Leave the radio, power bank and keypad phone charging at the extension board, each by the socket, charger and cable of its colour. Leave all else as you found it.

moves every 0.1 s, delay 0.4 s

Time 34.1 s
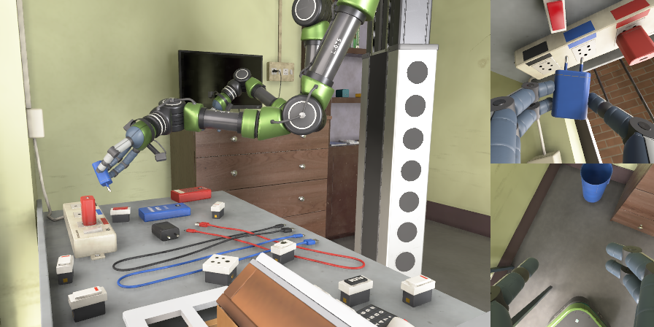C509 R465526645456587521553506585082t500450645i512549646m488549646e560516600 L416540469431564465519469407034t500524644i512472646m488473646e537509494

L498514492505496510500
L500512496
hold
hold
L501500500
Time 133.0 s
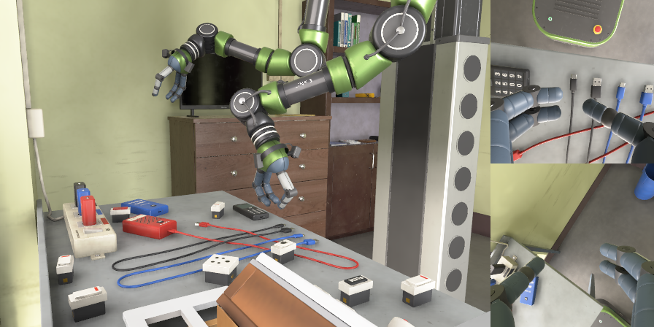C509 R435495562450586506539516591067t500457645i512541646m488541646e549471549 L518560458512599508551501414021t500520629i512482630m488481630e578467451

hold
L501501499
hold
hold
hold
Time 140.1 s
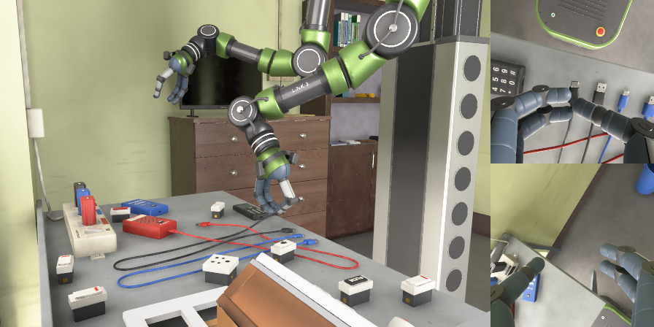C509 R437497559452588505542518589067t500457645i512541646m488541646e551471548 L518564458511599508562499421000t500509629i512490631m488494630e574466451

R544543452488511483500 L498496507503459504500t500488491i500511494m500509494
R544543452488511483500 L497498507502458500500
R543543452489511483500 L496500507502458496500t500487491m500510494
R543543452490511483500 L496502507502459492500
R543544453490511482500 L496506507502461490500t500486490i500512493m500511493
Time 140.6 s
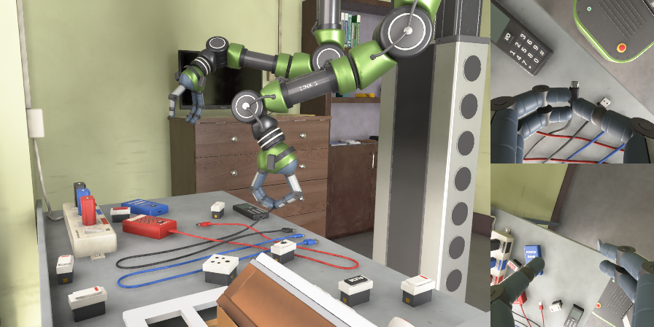C509 R452512543469595497556521581067t500457645i512541646m488541646e563471545 L516561461497599511590508457000t500509629i512490631m488494630e580468449

R544544453491511482500 L496510506502464490500
R544544453491511482500 L497514505501470492500t500485489i500513493
R544543453492511482500 L498517504501477495500
R543543454493511482500 L500517503501486497500t500484488i500514492m500512492
R541543456493510482500 L501514501501493499500
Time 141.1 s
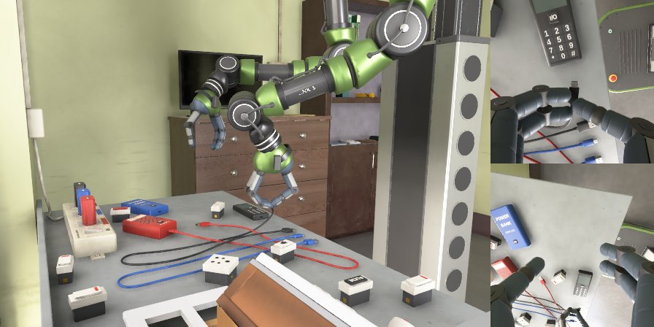C509 R473532521496599483574514565067t500457645i512541646m488541646e573470546 L514562464497599510598501522000t500509629i512490631m488494630e576467448

R535541462494509484500 L501510500
R528537470496507488500 Lt500483486i500515491m500513491
R520529479497505492500
R512521489
R505512495499501498500 Lt500482485i500516490m500514490
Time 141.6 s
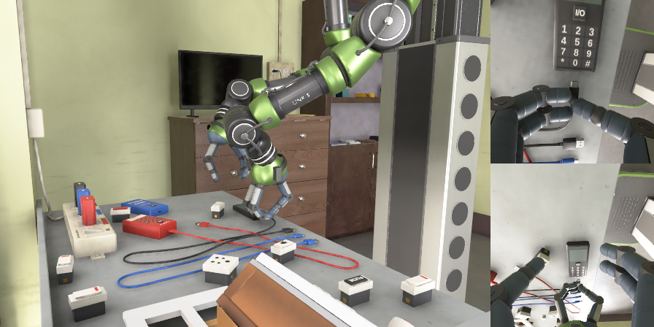C509 R490550503516595473585500553067t500457645i512541646m488541646e574470550 L514568465501599511588494547000t500509629i512490631m488494630e568464447

hold
Lt500481484i500517489m500515489
hold
R501500500
Lt500480483i500518489m500516489
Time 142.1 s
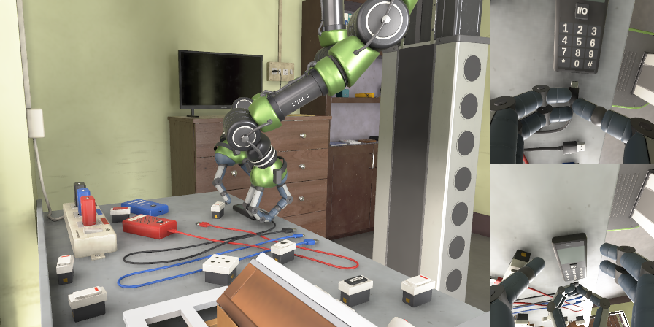C509 R498562494526591468588492547067t500457645i512541646m488541646e570470550 L513570465500599512588494547000t500509629i512490631m488494630e566463447

hold
R503500498500501500500 Lt500479482i500518488m500517488
R505500496
R506501495500501500500 Lt500478481i500519488
R506501494500501500500
Lt500478480i500520487m500518487
hold
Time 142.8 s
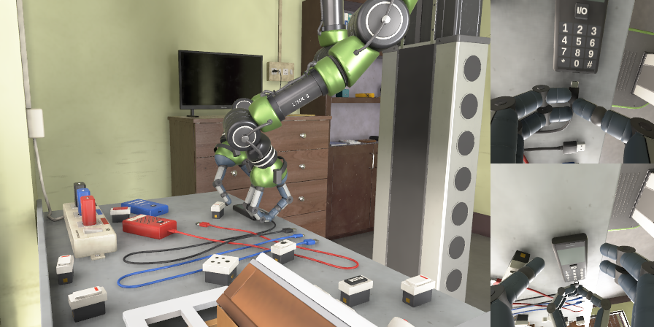C509 R498562493526591468588491547067t500457645i512541646m488541646e570471550 L513570465501599512588494547000t500509629i512490631m488494630e566463447

Lt500477479i500521486m500519486
hold
Lt500476478
hold
Lt500476477i500522485m500520485
hold
R500500500 Lt500475476i500522484m500521484
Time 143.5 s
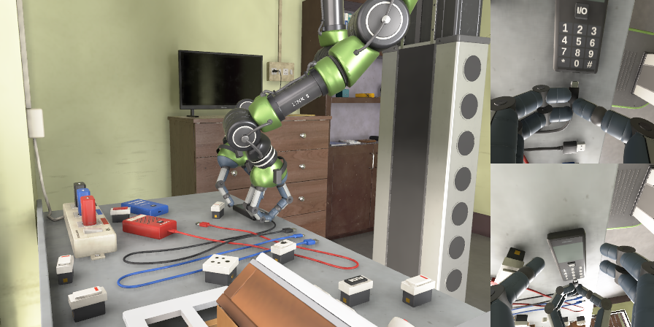C509 R500563492526591468588491546067t500457645i512541646m488541646e570470551 L513570465501599512588494547000t500509629i512490631m488494630e566463447

hold
hold
Lt500474474i500523483
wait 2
R501507500t500509500i500491500m500491500 L501500499500497500500
R501514500t500512500i500488500m500488500 L502500499499494500500
R501514500t500512500i500488500m500488500 L502501498499491500500
R501510501t500505500i500497500m500497500 L503501498500489500500
Rt500520494i500485497m500485497 L502500498500489501500
Rt500536484i500471490m500472490 L503500498500491501500
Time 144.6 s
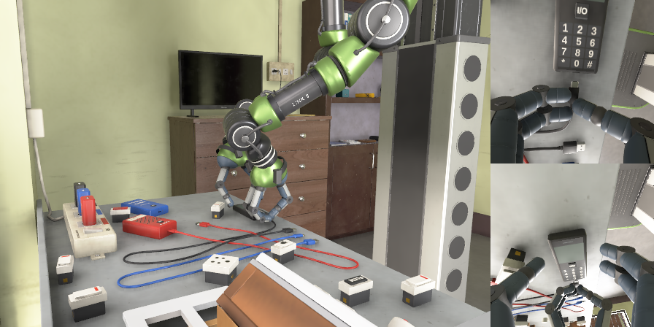C509 R499564492526591468588491546064t500459645i512540646m488540646e570471550 L513570465500599512588494548000t500509629i512490631m488493630e566463447

Rt500544475i500461484m500463485 L502500499500494500500
Ri500461483m500467486 L501500499500497500500
R501502500t500542476i500459482m500464485
R501503500t500541477i500458482
hold
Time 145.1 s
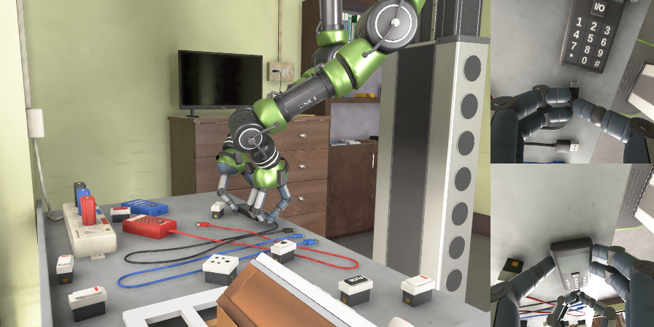C509 R499567492526591467588491546040t500472644i512530646m488527646e568471549 L514570465499599511581494559000t500509629i512490631m488493630e571465446

hold
hold
L499500502500502500500
L498499504500504500500
L497499506500504500500
L498499505
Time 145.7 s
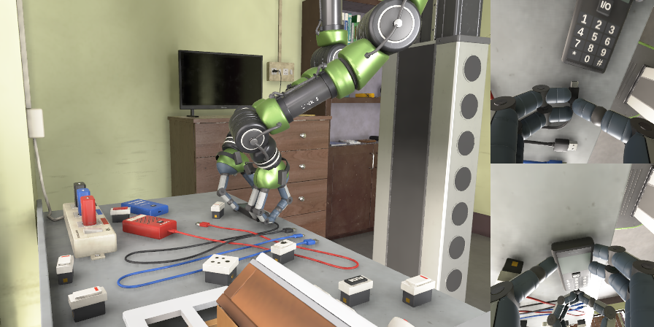C509 R499567492527591467588491546038t500474643i512531646m488527645e567471549 L514570464498599511578495562000t500509629i512490631m488493630e571465446

L499500504
hold
hold
hold
hold
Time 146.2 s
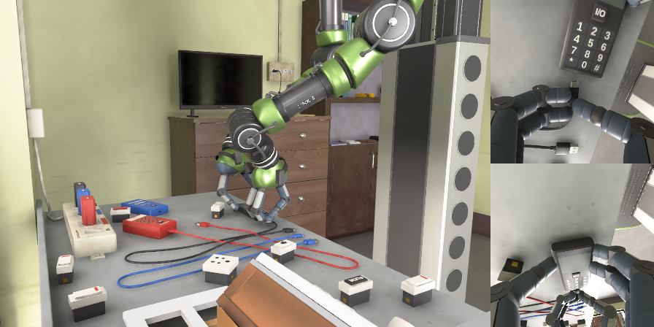C509 R499567492527591467588490546038t500474643i512531646m488527645e567471549 L513570466499599511581495559000t500509629i512490631m488493630e569464446

hold
L500499500
hold
Rt500540478i500458481
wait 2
L501500501
R502503500 L501500502500499500500
L502500502
L503500502
L503500501
L503500501
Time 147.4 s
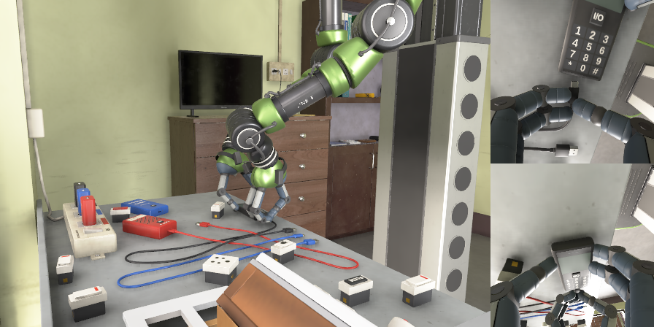C509 R499567492527591467588490546038t500474643i512531646m488527645e567471549 L513570466499599511581494559000t500509629i512490631m488493630e568464446

L502500500502502497500
L501499500503504495500
L499499500503505496500
L499499500501505499500
L500500500497504505500
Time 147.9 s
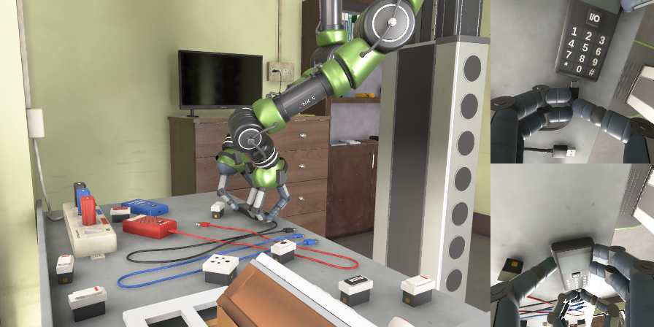C509 R499567492527591467588490546038t500474643i512531646m488527645e567471549 L514570467499599511580494559000t500509629i512490631m488493630e569464447

R502503499 L501499500494503510500
L501499500495504509500
L500499500497506506500
L498500499500509499500
L497500498502510495500
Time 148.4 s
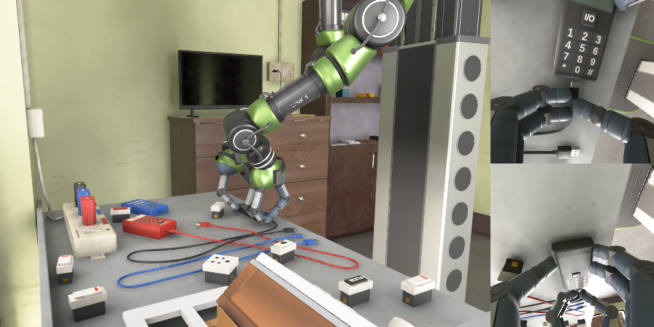C509 R499567492527591467588490546038t500474643i512531646m488527645e567471549 L514571467501599512584493554000t500509629i512490631m488493630e565462447

Rt500540479i500457480m500463484 L496499498503507495500
hold
hold
hold
hold
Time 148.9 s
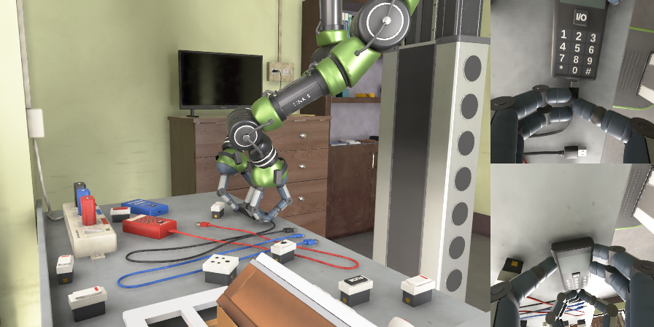C509 R499567492527591467588490546038t500474643i512531646m488527645e567471549 L513570467498600509589498546000t500509629i512490631m488493630e567463448

hold
R502503500 L500499501500495500500
L500499502500490500500
L501499501500486500500
L501499501500485500500
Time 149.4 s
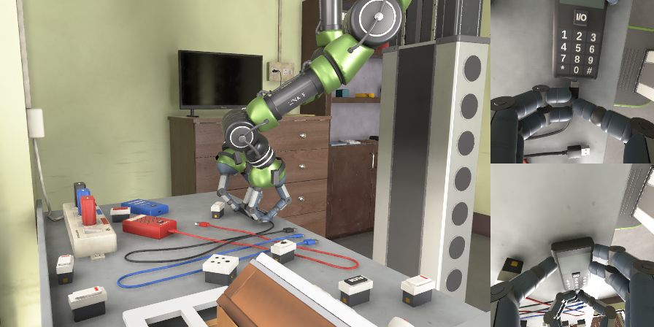C509 R499567492527591467588490546038t500474643i512531646m488527645e567471549 L513570467501599511590495543000t500509629i512490631m488493630e563462448

L501499500500488500500
R502503501 L501499500500492500500
hold
L500499501
R501503501 L500500502
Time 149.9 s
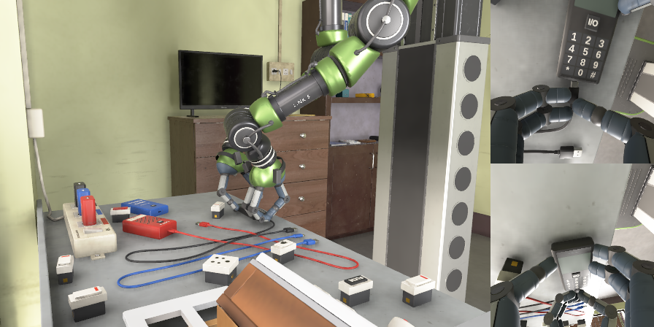C509 R499567492527591467588490546038t500474643i512531646m488527645e567471549 L512570467499599511582495557000t500509629i512490631m488493630e567463447

L499500503
L499500503
Rt500540480
hold
hold
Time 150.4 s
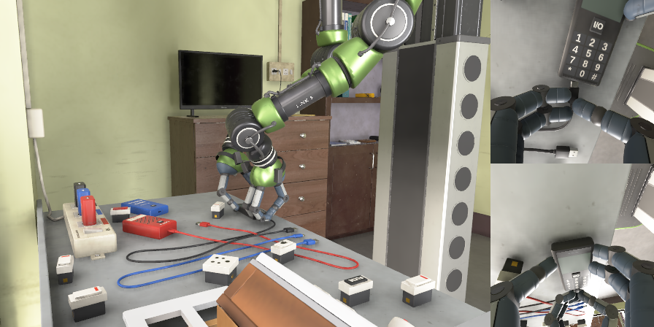C509 R499567492527591467588490546038t500474643i512531646m488527645e567471549 L512570467499599511579494561000t500509629i512490631m488493630e568464447

L500499501
L501499501
Rt500539481i500458480m500464484 L502499502
hold
L503500502500501500500
R502503500 L503500502
L504500502
L504499503
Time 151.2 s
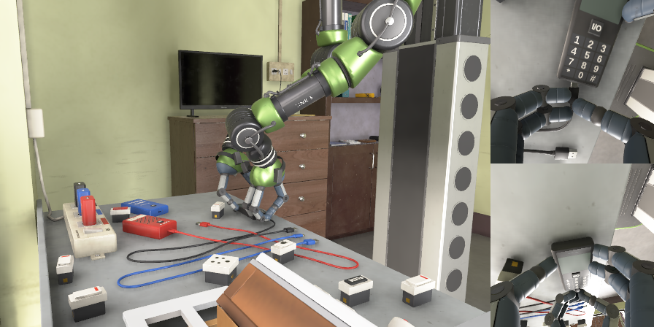C509 R499567492527591467588490546038t500474643i512531646m488527645e567471549 L512570468499599511579495561000t500509629i512490631m488493630e568464447

L504499502501501499500
L503499502502502497500
L501500502504503494500
L500500501506505491500
L499500501504505494500
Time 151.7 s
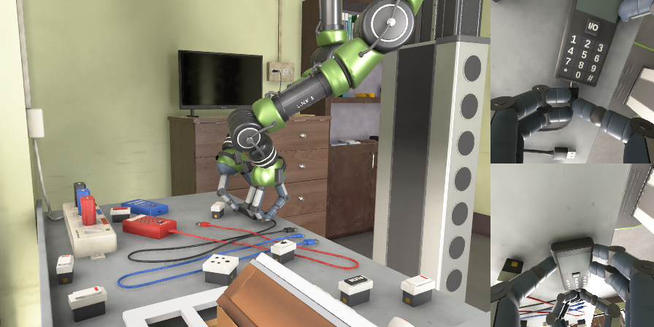C509 R499567492527591467588490546038t500474643i512530646m488527645e567471549 L513570468499599511580495560000t500509629i512490631m488493630e569464447

R501503499 L500499502500504500500
L501499502495503507500
R502503499 L502499503493502512500
L503499503492502514500
R502503499500501501500 L502499503493502514500
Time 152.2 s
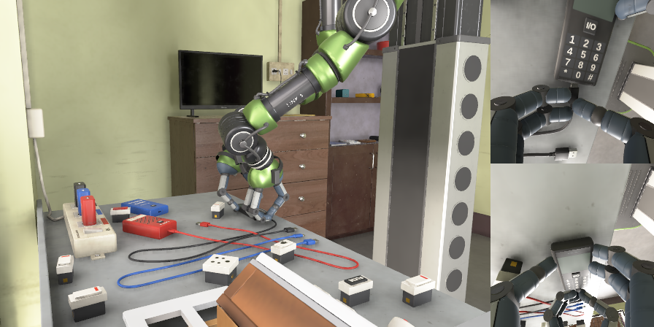C509 R499567492527591468588490547038t500474643i512530646m488527645e567471549 L513570468507599516581486556000t500509629i512490631m488494630e558459447

L500500502497505507500
R502503498 L498500501501508499500
L497500501504509493500t500475475m500522483
L496499501504509491500
L497499502503506493500
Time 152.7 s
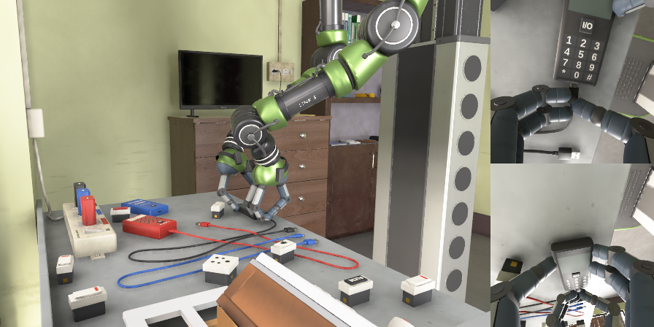C509 R499567492527591468588490547038t500474643i512530646m488527645e567471549 L513570468493600507584503554000t500509629i512490631m488493630e573466448

hold
Ri500458479 L499499502501502499500
hold
hold
hold
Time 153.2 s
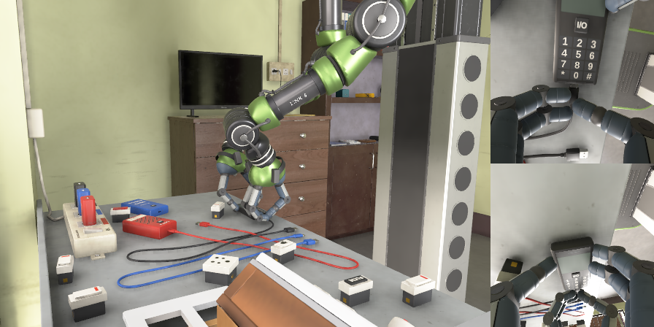C509 R499567492527591468588490546038t500474643i512530646m488527645e567471549 L512570468499600510589497546000t500509629i512490631m488493631e564462448

R503503497 L498499505
R504503496 L497499507500499500500
R504503494 L496499509
R505503493t500542475i500461484m500465485 L495499510
L495499510
hold
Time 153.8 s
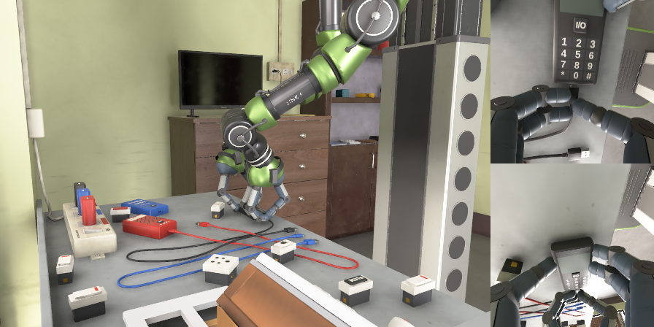C509 R499567492527591468588490546038t500474643i512530646m488527645e567471549 L512570468501599511590494544000t500509629i512490631m488493631e562461449

hold
hold
R504503496 L498499505
R503503498 L499499502
R502503500 L500499500
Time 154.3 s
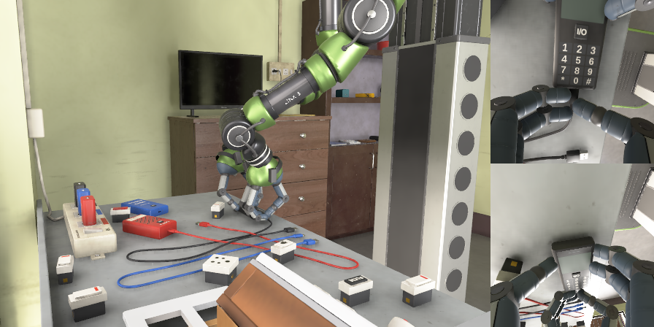C509 R499567492527591469588490547038t500475643i512531646m488528645e567471549 L511570469502599510589494545000t500509629i512490631m488493630e561460449

R501503502 L501500499
L501500498
Lt500475476i500523484m500521484
Lt500477480i500520487m500518487
Lt500477479i500521486m500519486
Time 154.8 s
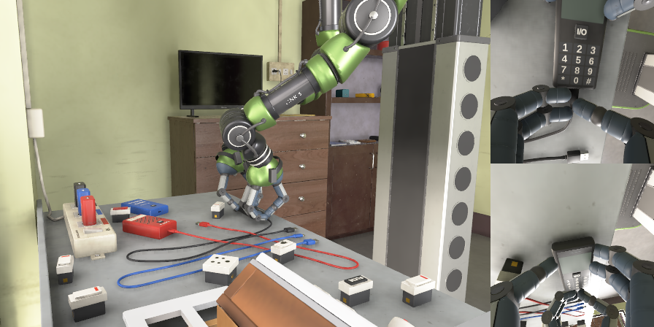C509 R499567492527591468588490546038t500475642i512531646m488528645e567471549 L511570469501599511589494545000t500509629i512490631m488493630e562461449

Lt500475476i500523484m500521484
Lt500474474i500523483m500522483
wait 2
R501502501t500522491i500478494m500480494 L501500499t500485489i500513493m500512493
R500500501t500501500i500499500m500499500 Lt500501500i500501500m500501500
Rt500499500i500501500m500502500 Lt500502500i500499500m500499500
Rt500498500i500502500m500503500 L501499499t500503500i500497500m500497500
Rt500497500i500502500m500504500 L501497500t500504500i500495500m500495500
R502499500t500491501i500506500m500509501 L501493500t500508500i500491500m500490500
R502494500t500490502i500506500m500510501 L501485501i500493500m500491500
R502487500t500492502i500503500m500509501 L501477501i500496500m500493500
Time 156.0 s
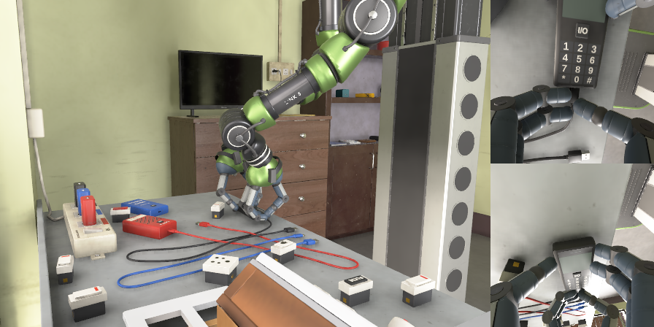C509 R499567492527591467589490546042t500473643i512534647m488529645e567471549 L511570469501599511589494545001t500510629i512490631m488494631e561461449

R501477500t500495502m500503501 L502475500
R501471500t500497501i500499500 L502478500
R501471500m500499500 L501485500
R501477500 L501493500
R500486499
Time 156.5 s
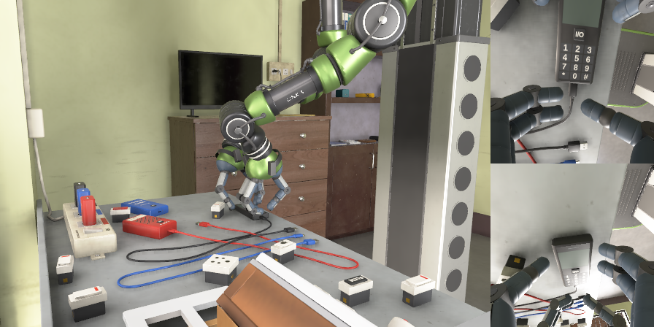C509 R499566492526591468588491546059t500463645i512540647m488538646e568471550 L511566469501599511589494545018t500518629i512482631m488484631e566463448

R500493500
hold
R501499500
hold
hold
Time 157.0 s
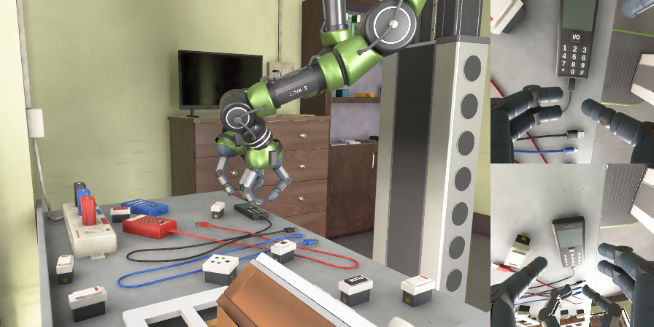C509 R499556492526591468589491546061t500461646i512539647m488539647e573470552 L511560469501599511589494545019t500519629i512482631m488482631e571465448

R498495504501500501500t500491500i500508500m500508500 L504495495500502504500t500504501i500497500m500496500
R493489509502500503500t500489500i500510500m500511500 L507490489499504508500
R485479518503501506500m500509500 L514481477497509514500m500497500
R478470526504501509500 L520472466495514520500
R471460535506501512500 L527463456492520524500t500501500
R466454541507501513500 L531458449489526526500
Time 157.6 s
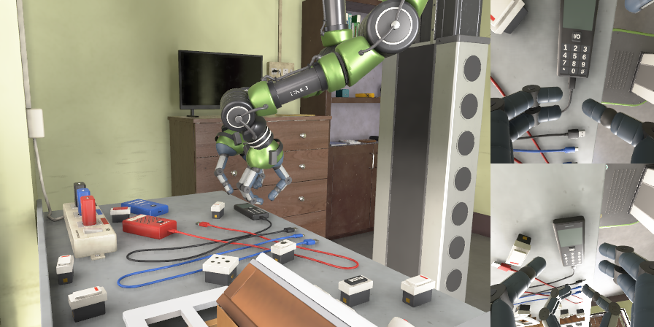C509 R498554493526591468589491546069t500456646i512543647m488542647e573470552 L512559468499599511590496544023t500520629i512481631m488480631e572465448

R463450544508502514500 L531455446486532523500
R461449545508502515500 L530455446483535518500
R460449546508502515500 L528455447480537511500
R460449546508501515500 L528456448478538505500
R461449546509501515500 L527456448477538498500
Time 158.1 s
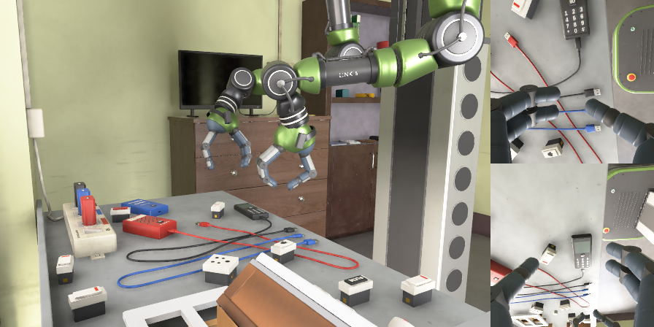C509 R488542504513595473590500544082t500450646i512549647m488548647e577469551 L519548454474596506594524523027t500523630i512479631m488478631e601471445

R461449546509501515500 L527456448476537493500
R461449546508502515500 L527455447477535488500
R461450546508502515500 L527455445479532484500
R461449546508502515500 L528453444482528480500
R461450546508502515500 L528453443486524478500
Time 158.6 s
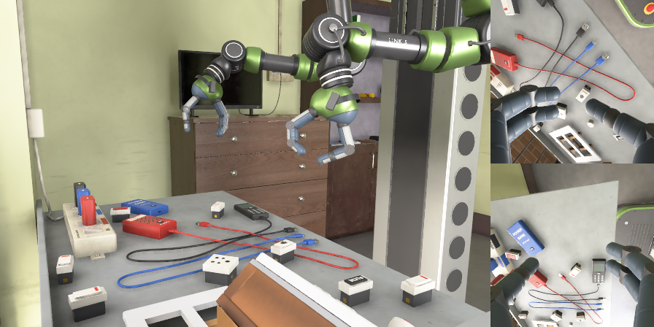C509 R469518525489598485589516543082t500450646i512549647m488549647e577470547 L532527429461592500583535458027t500523630i512479631m488478631e624469447

R461449545508502515500 L528452442492520478500
R462450545508501514500 L528452441497517479500
R465454542508501513500 L526455445501515481500
R469459537506501512500 L524461451503512484500
R477469528505501509500 L518470462503509488500
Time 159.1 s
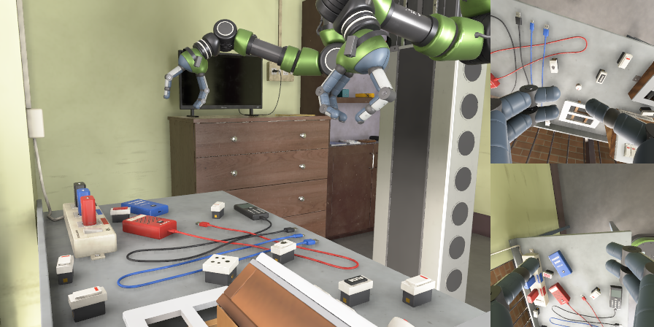C509 R451496545467594496585531543082t500450646i512549647m488549647e568471544 L544507406482598489560502420027t500523630i512479631m488478631e625469450

R485478519503501507500 L513479474503506492500
R493488510502501504500 L508488485
hold
hold
R501499501
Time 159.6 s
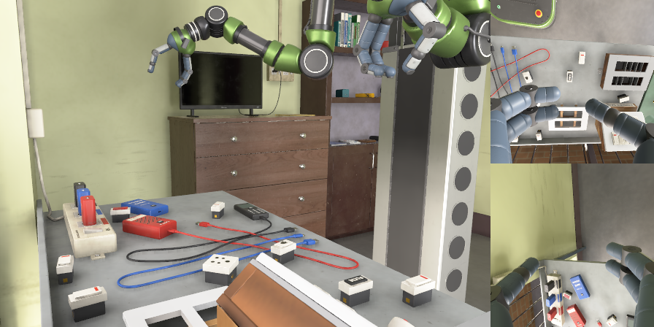C509 R437479561452587505579541545082t500450646i512549647m488549647e555471546 L554491386503600493543493410027t500523630i512479631m488478631e612471449

hold
hold
B500498500
B501490500
B501480500
B502469500
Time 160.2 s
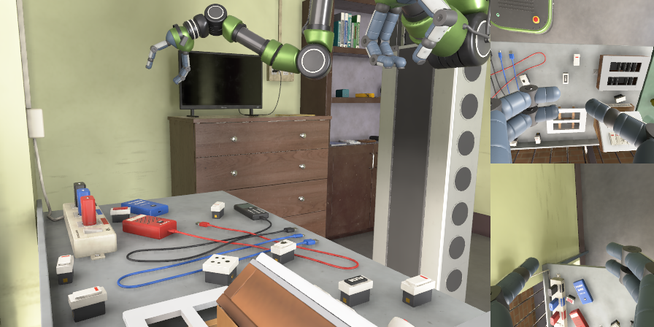C509 R435477563450586507578542545082t500450646i512549647m488549647e553471547 L555489383505600494541492409027t500523630i512479631m488478631e609471448

B503459500
B503451501
B503446501
B504442500
B504439500
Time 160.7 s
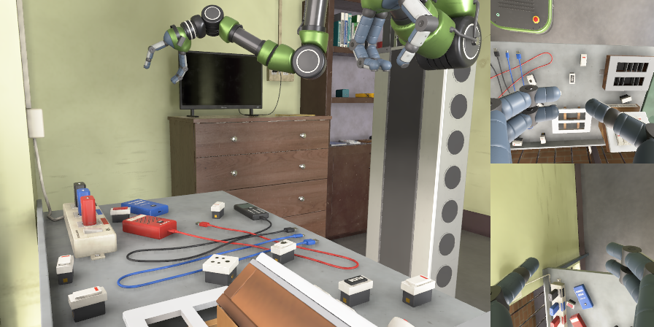C509 R431476570449586507578542545082t500450646i512549647m488549647e550471554 L551489391505600495541493409027t500523630i512479631m488478631e605471455

B504439501
B504440501
B504444500
B503449500
B502456500
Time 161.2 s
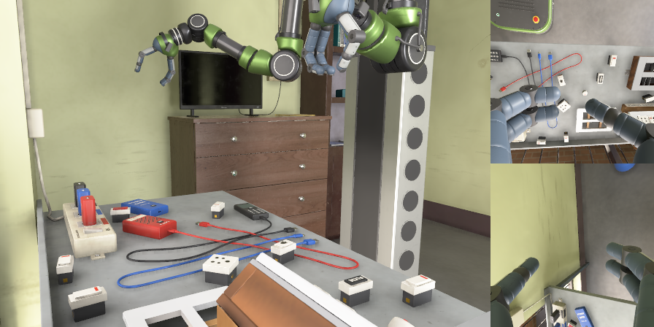C509 R416477599450586507578542546082t500450646i512549647m488549647e536471580 L536489419505600494542492409027t500523630i512479631m488478631e591471481

B502464501
B502473501
B501484500
B500494500
hold
